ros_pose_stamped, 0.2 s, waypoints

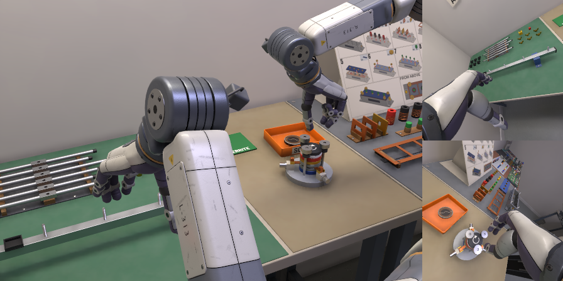R 494 -83 150, 0 0 -100, -33 -94 0, 28, tips 15 25 125, 24 68 125, 6 69 125, -10 40 66, -21 39 59. L 438 446 241, 0 0 -100, -100 0 0, 96, tips 15 12 123, 21 -106 124, 4 -106 125, -13 -107 122, -28 -104 102. Base. Camera -7 771 665, 61 -62 -50, -72 -70 -1
right_pose: {position: {x: 0.4940, y: -0.0833, z: 0.1501}, orientation: {x: -0.986, y: 0.167, z: 0.001, w: 0.001}}
right_gripper: {position: 0.0281}
right_thumb: {thumb_x: 0.0148, thumb_y: 0.0254, thumb_z: 0.1246}
right_index: {index_x: 0.0236, index_y: 0.0683, index_z: 0.1250}
right_middle: {middle_x: 0.0062, middle_y: 0.0685, middle_z: 0.1248}
right_ring: {ring_x: -0.0096, ring_y: 0.0402, ring_z: 0.0656}
right_little: {little_x: -0.0212, little_y: 0.0389, little_z: 0.0594}
left_pose: {position: {x: 0.4383, y: 0.4459, z: 0.2411}, orientation: {x: 0.707, y: -0.707, z: 0.000, w: 0.000}}
left_gripper: {position: 0.0960}
left_thumb: {thumb_x: 0.0150, thumb_y: 0.0120, thumb_z: 0.1231}
left_index: {index_x: 0.0211, index_y: -0.1057, index_z: 0.1242}
left_middle: {middle_x: 0.0040, middle_y: -0.1062, middle_z: 0.1253}
left_ring: {ring_x: -0.0125, ring_y: -0.1069, ring_z: 0.1215}
left_little: {little_x: -0.0281, little_y: -0.1044, little_z: 0.1022}
base: {forward: 0.0000, left: 0.0000, turn_left: 0.000}

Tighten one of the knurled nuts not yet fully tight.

right_pose: {position: {x: 0.4923, y: -0.0874, z: 0.1496}, orientation: {x: -0.998, y: -0.066, z: 0.001, w: 0.001}}
right_thumb: {thumb_x: 0.0148, thumb_y: 0.0250, thumb_z: 0.1242}
right_index: {index_x: 0.0236, index_y: 0.0684, index_z: 0.1250}
right_middle: {middle_x: 0.0062, middle_y: 0.0684, middle_z: 0.1249}
right_ring: {ring_x: -0.0104, ring_y: 0.0404, ring_z: 0.0656}
right_little: {little_x: -0.0210, little_y: 0.0388, little_z: 0.0593}
left_pose: {position: {x: 0.4382, y: 0.4456, z: 0.2414}, orientation: {x: 0.707, y: -0.707, z: 0.000, w: 0.000}}
base: {forward: -0.0001, left: -0.0002, turn_left: 0.000}
